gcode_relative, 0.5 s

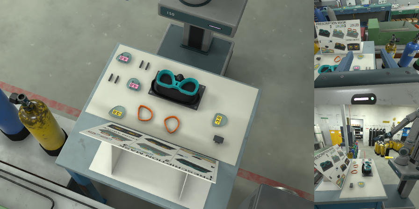R 396 -186 317, 96 7 -28, 8 -100 1, 69. Camera 1158 271 1288, -40 -16 -90, -37 93 -1

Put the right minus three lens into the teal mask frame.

G91 G1 X102.0 Y32.8 Z-74.6 A-1.2 B20.5 C-2.6 S69.3
